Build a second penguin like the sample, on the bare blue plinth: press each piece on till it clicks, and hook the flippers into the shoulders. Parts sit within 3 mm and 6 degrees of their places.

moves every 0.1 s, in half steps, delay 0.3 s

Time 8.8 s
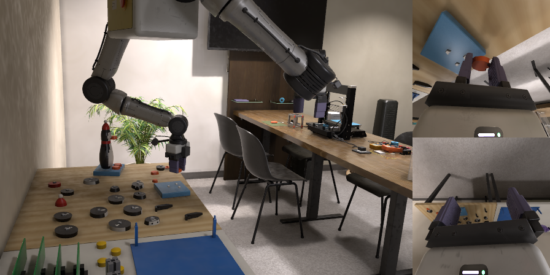C512 R588549579500600500546500411094e565511501 L475615611500600500565500576034e400535616

L505502480500540500500
hold
hold
hold
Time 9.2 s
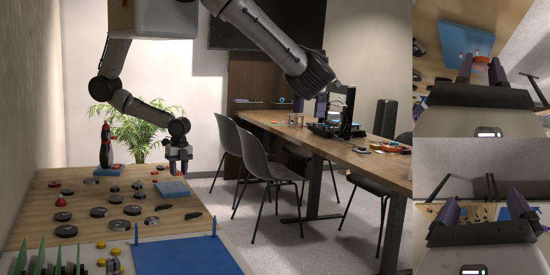C512 R588549579500600500546500411094e565511501 L476615604500600500592500539034e404535622

L500514500
L502530499498498501500
L502534499
L502530499
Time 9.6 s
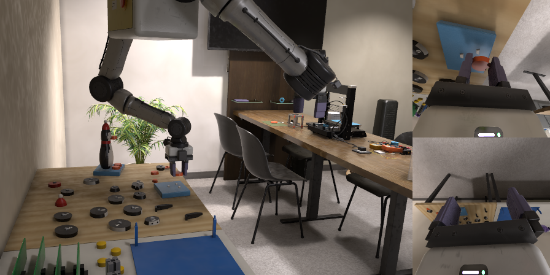C512 R588549579500600500546500411094e565511501 L476616604500600500592500538034e404536622

L501524502
L500518500
L500516500
L499516498
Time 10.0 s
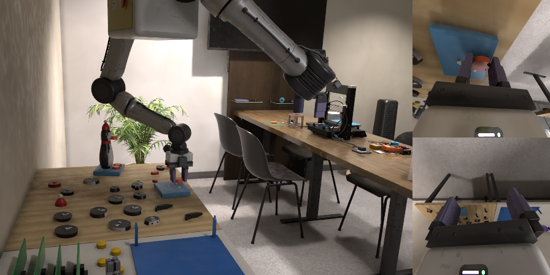C512 R588549579500600500546500411094e565511501 L476623604500600499592501539034e407537621

L500518500
L500522500
L500524500
hold
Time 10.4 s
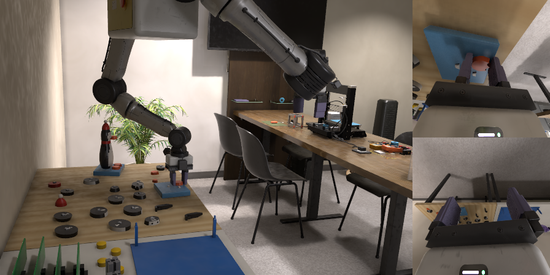C512 R588549579500600500546500411094e565511501 L476624604499600499592501539034e408537620

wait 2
L500512500
L500502500500500500510
L500500500
hold
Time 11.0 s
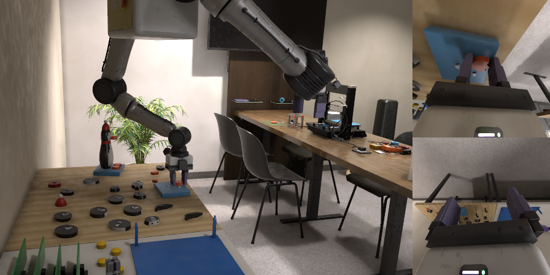C512 R588549579500600500546500411094e565511501 L476624604499600499592501539034e407537620

hold
hold
hold
L498494501
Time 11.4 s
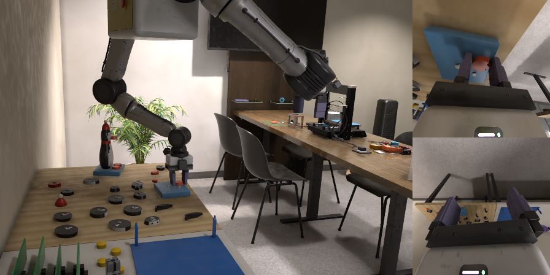C512 R588549579500600500546500411094e565511501 L476624604500600499592501539044e407537620

L494468508500498500500
L485444521500494500500
L463446559500488500500
L442464594500482500506e440452551
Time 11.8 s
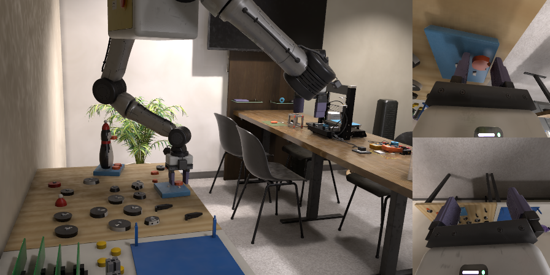C512 R588549579500600500546500411094e565511501 L476622605499600499592501539044e406537621

L425488615500480500500e441446554
L423506616500480500500e451446554
L425522615502480499500e464452548
L428530612502480499500e474460541
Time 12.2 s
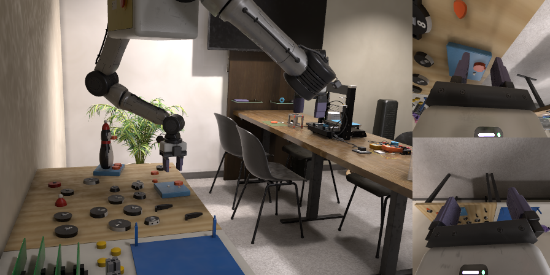C512 R588549579500600500546500411094e565511501 L465614621500600499587501549044e395528631

L436532595500484500500e486472531
L453526574500488500500
L474516541502492499500
hold
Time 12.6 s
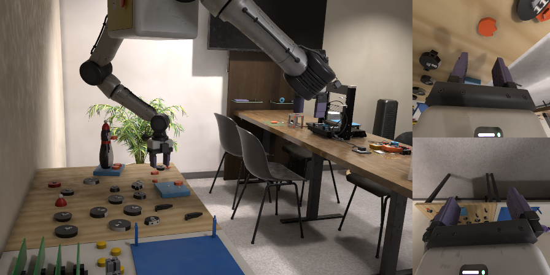C512 R588549579500600500546500411094e565511501 L451619644500600499580500560050e389519640

hold
hold
L500500500
hold
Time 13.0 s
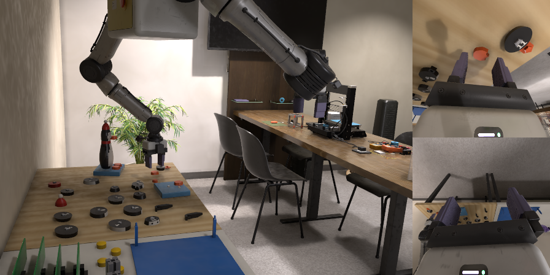C512 R588549579500600500546500411094e565511501 L447621649500600500577500563050e389518641

L500510500
L500524500
L502534499
L502532499
L500524500
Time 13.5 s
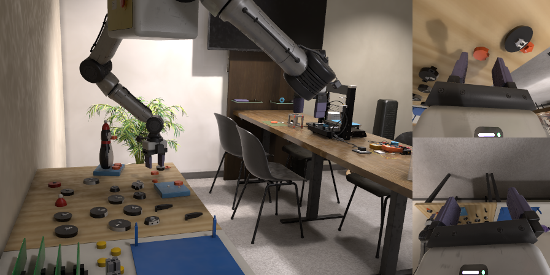C512 R588549579500600500546500411094e565511501 L447623649500600500578500563050e390519640

L500516500
L501510502498500501460
L501504502498500501460
L500500500500500500460
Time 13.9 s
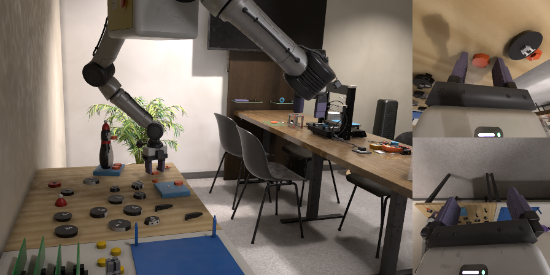C512 R588549579500600500546500411094e565511501 L447628649500600500578500563050e393522639

hold
hold
L500500500500500500460
L500500500500500500464
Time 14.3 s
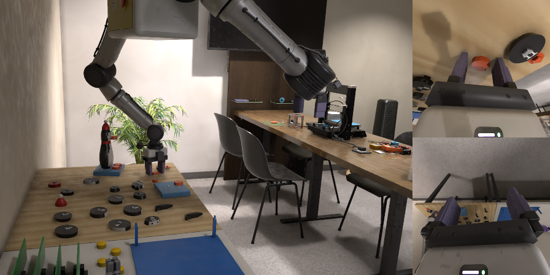C512 R588549579500600500546500411094e565511501 L447629649500600500578500563048e393523639

hold
L501484498500502500500
L505456495500504500500
L517436472500506500500
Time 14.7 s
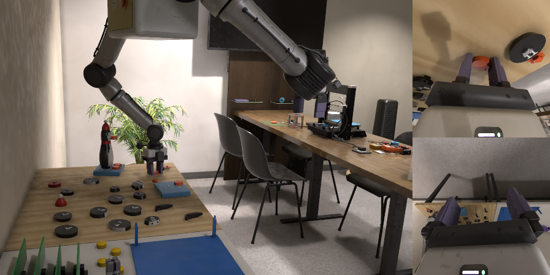C512 R588549579500600500546500411094e565511501 L447629649500600500578500563034e393523639

L538434437500512500500
L558448404500516500500
L567462391500516500500e513534459
L570476388500516500500e527548449
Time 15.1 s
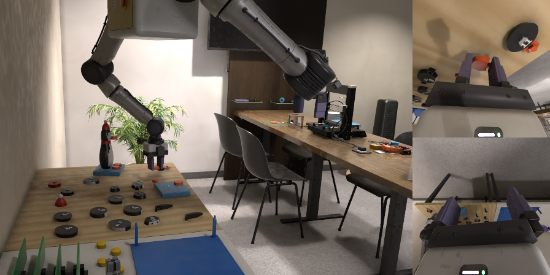C512 R588549579500600500546500411094e565511501 L450620645500600500580500560034e389519640

L569488386498516501500e538552443
L570500388500518500500
L570508388500518500500
L564512396500516500500
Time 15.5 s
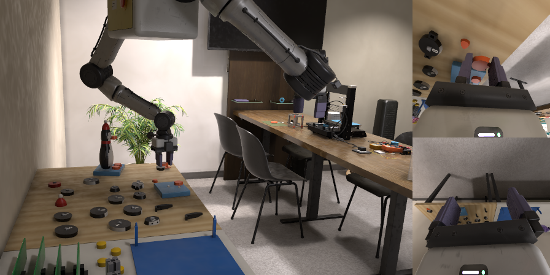C512 R588549579500600500546500411094e565511501 L463613623500600500586500551034e394527631

L552512414498512499500
L534508444500508500500
L514504475500504500500
hold
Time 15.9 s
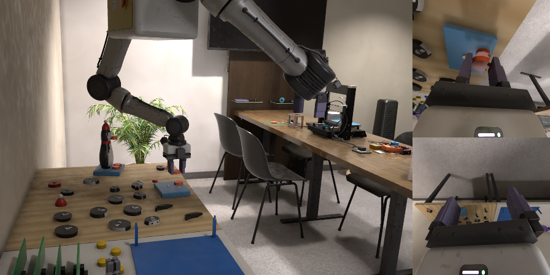C512 R588549579500600500546500411094e565511501 L477614601500600500592500540034e405537619

hold
hold
L500516500499498502500
L498530501
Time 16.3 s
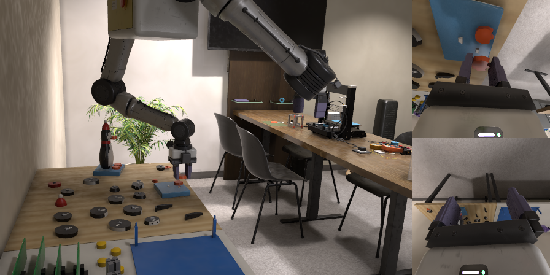C512 R588549579500600500546500411094e565511501 L480615596500600500593500537034e407538617

L501534502
L498530501
L498524501
L500518500
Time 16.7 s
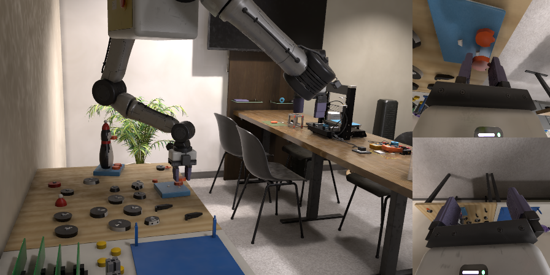C512 R588549579500600500546500411094e565511501 L480619596499600499592501538034e409539616

L502516499
L502516499
L498520501
L498522501
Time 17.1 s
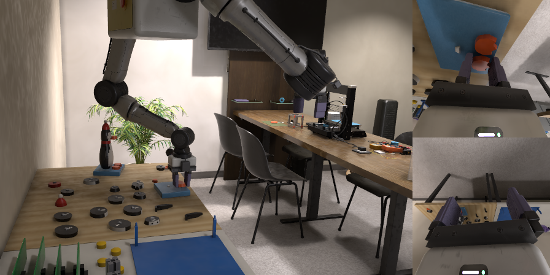C512 R588549579500600500546500411094e565511501 L480624596499600499592501538034e410540616

L498524501
hold
hold
hold
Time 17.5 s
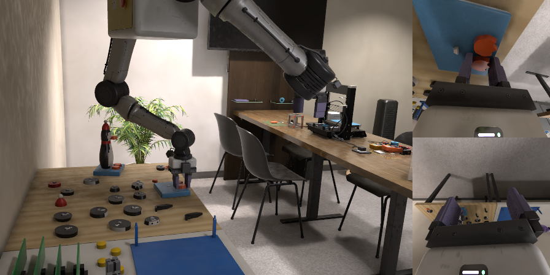C512 R588549579500600500546500411094e565511501 L480624596499600499592501538034e411540615

L498512501
L498502501500500500510
L498500501
hold
hold
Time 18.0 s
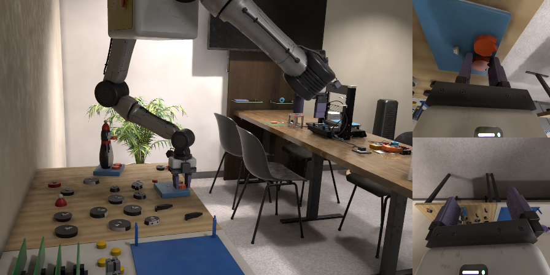C512 R588549579500600500546500411094e565511501 L480624596499600499592501538034e411540616

hold
hold
L500494500
L495470495500504500500e484494501
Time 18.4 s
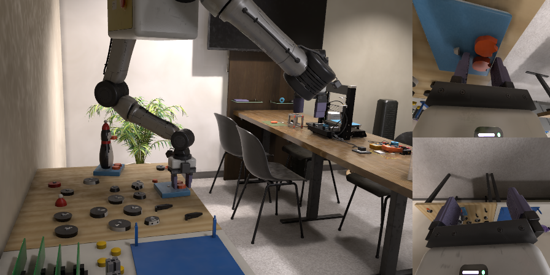C512 R588549579500600500546500411094e565511501 L479624596499600499592501538044e410540616

L481446485500510500500
L446446457500522500500
L412462434500532500530
L391480417500536500500
L388488414500536500500
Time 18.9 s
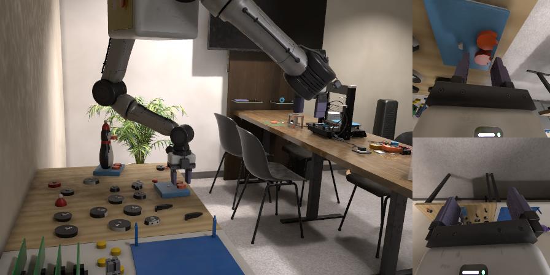C512 R588549579500600500546500411094e565511501 L477617594499600499594501534044e404537617

L390492415500536500500
L391494417499536498500e446470478
L390500415498536499500
L390504415498536501500
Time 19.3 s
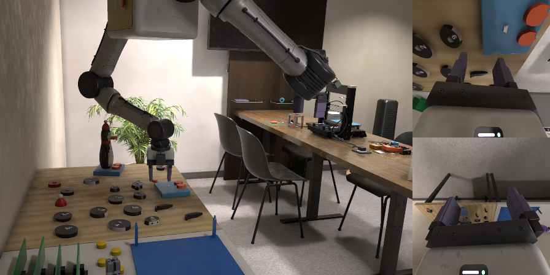C512 R588549579500600500546500411094e565511501 L455613577499600500600501509062e391531615

L393510416500536500500
L392516414500536500500
L392520414500536500500
L393522416500536500500
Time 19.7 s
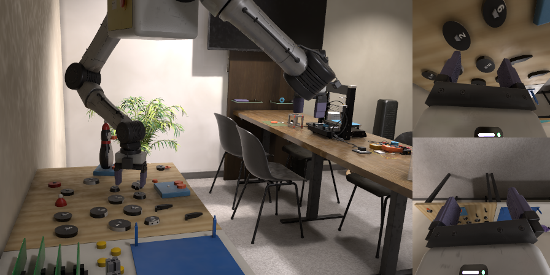C512 R588549579500600500546500411094e565511501 L433613560500600499598500483074e382526610

L393522418500534500500
L396522420500534500500
L409518430500530500500
L431514447500524500500
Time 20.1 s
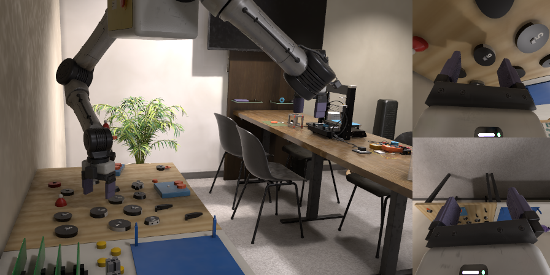C512 R588549579500600500546500411094e565511501 L410617542500600500591500458074e379524600

L461508472500514500500
L487504489
hold
hold
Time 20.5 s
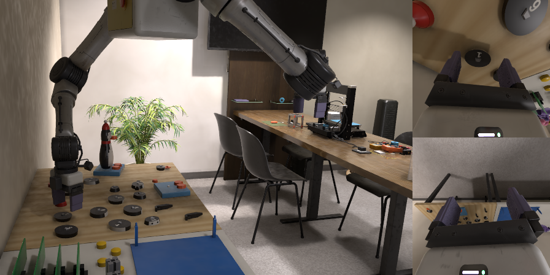C512 R588549579500600500546500411094e565511501 L393621529500600500581500441074e379524591

hold
L500500500
L500508500
L501526502
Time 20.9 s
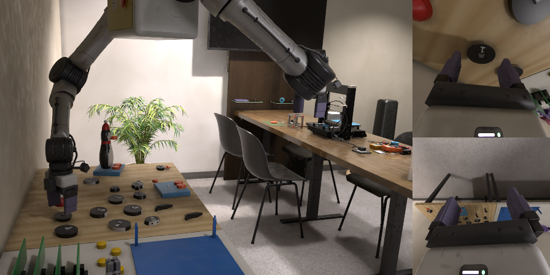C512 R588549579500600500546500411094e565511501 L392621529500600500580500440074e379524591

L501536502
L502534501
L500526500
L500516500
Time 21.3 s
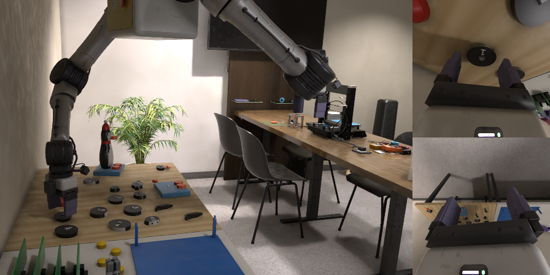C512 R588549579500600500546500411094e565511501 L392625529500600500580500440074e381525589

L500508500500500500460
L500502500500500500460
L500500500500500500460
L500500500500500500460
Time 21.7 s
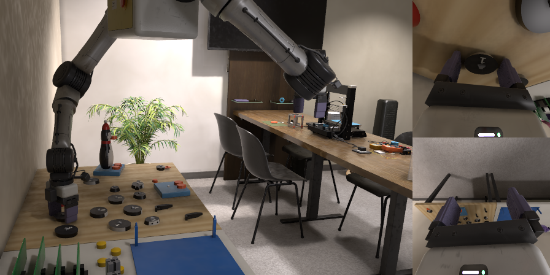C512 R588549579500600500546500411094e565511501 L392629529500600500580500440074e383527588

L498500501500500500460
L498500501500500500490
L501484502500502500490
L508458506500504500490
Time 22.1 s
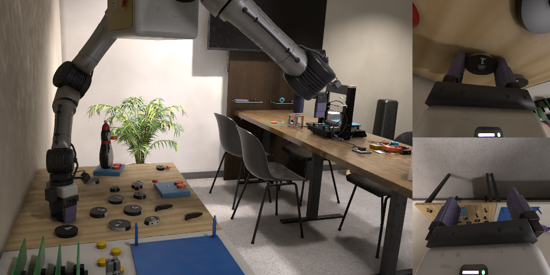C512 R588549579500600500546500411094e565511501 L392629529500600500580500440058e383527588

L526442524500508500500
L556442550500514500500
L582456574500518500500
L595470585500518500500
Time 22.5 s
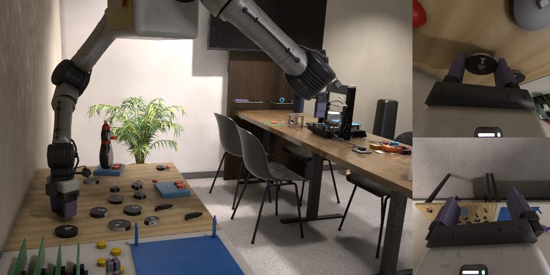C512 R588549579500600500546500411094e565511501 L394622531500600500578500438058e380524593

L598478586500518500500
L598482586500520500500
L596486587500520500500
L595490585500518500500
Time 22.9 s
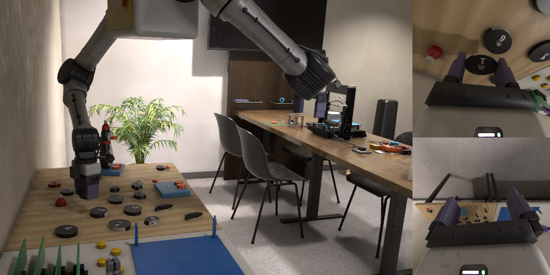C512 R588549579500600500546500411094e565511501 L412614547500600500570500428058e382525609

L595494585500518500500
L597500585499518498500
L596506587501520498500
L596510587500520500500
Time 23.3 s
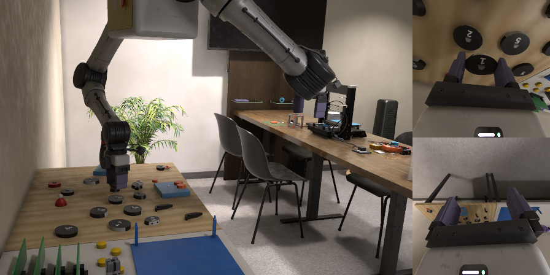C512 R588549579500600500546500411094e565511501 L432612564499600499559500419058e391528624

L595512585500518500500
L595512585500518500500
L585510578500516500500
L570508563500514500500
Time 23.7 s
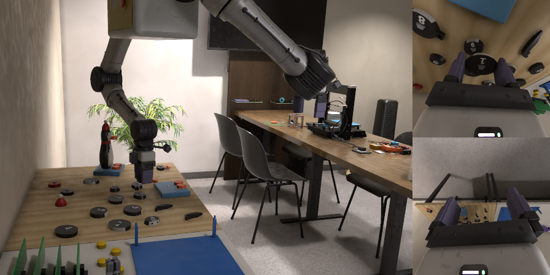C512 R588549579500600500546500411094e565511501 L452614582500600500548500412058e404530637

L548506543
L522502519500504500500
L503500503
hold
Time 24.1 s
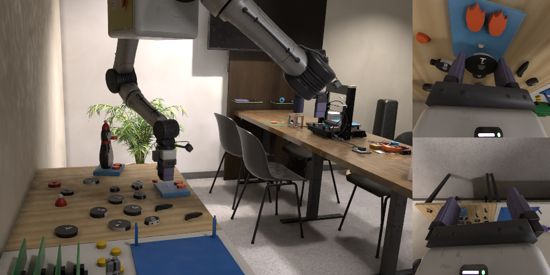C512 R588549579500600500546500411094e565511501 L467615595500600500539500408058e415529644

hold
hold
L500514500
L500528500
L502532499
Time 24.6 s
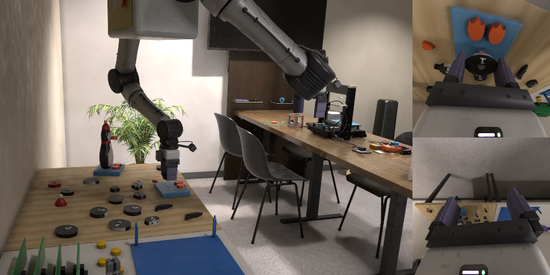C512 R588549579500600500546500411094e565511501 L467615596500600500538500408058e415529645

L501528498
L500522500
L500518500
L500516500
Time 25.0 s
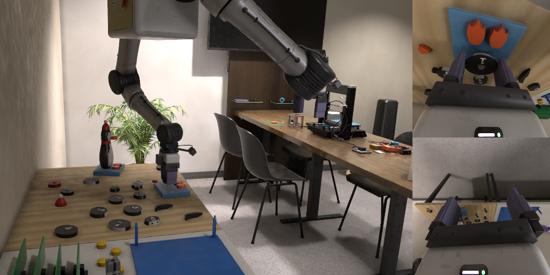C512 R588549579500600500546500411094e565511501 L468621596500600500538500408058e417531642

L500516500
L500520500
L500526500
L498526501
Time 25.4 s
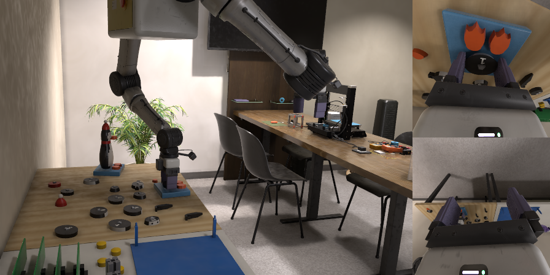C512 R588549579500600500546500411094e565511501 L468624596500600500538500408058e418532641

hold
hold
L498514501
L500504500500500500510e493502496
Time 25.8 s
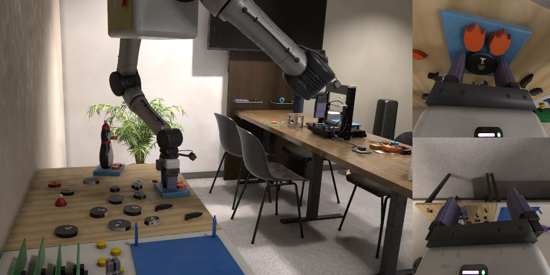C512 R588549579500600500546500411094e565511501 L468624596500600500538500408058e418532641

L500500500
hold
hold
L499494498
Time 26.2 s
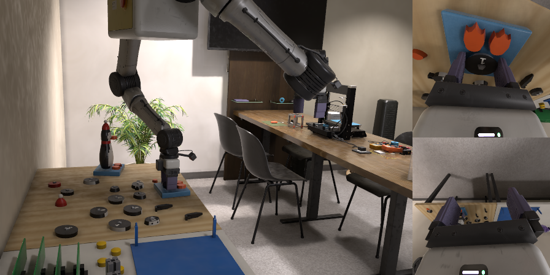C512 R588549579500600500546500411094e565511501 L468624596500600500538500408060e417532641

L493470496
L480446489500498500500
L445446468500494500500
L411464442500492500512
